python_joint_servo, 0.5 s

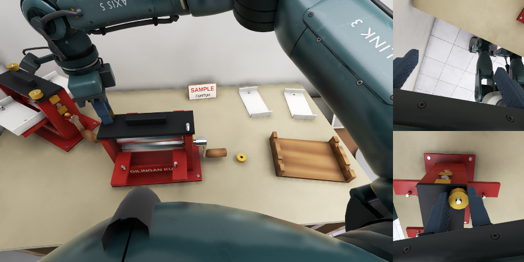R joints 110 -8 -110 67 -62 78 154, 461 103 191, 0 0 -100, 100 8 0, 27. L joints 14 119 13 112 127 -103 26, 299 387 377, 0 0 -100, 0 -100 0, 110. Torso joints 378. Base. Head -15 50. Camera 104 -19 501, 62 -16 -76, -25 -97 0
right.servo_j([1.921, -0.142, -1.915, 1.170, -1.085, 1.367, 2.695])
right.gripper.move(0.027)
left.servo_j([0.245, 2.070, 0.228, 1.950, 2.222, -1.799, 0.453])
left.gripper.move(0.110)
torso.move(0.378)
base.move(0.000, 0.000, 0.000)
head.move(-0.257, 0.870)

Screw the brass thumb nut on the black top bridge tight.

right.servo_j([1.925, -0.140, -1.918, 1.167, -1.085, 1.372, 2.701])
right.gripper.move(0.039)
